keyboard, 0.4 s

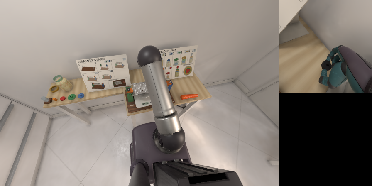R 62 685 681, 0 100 1, -52 -1 86, 12, tips 18 28 106, 17 66 108, 7 45 63, -10 42 56, -22 42 51. Base. Camera 777, 0 85 53, 100 0 0

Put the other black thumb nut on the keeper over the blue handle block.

> d64 r34 s55 e4 x12
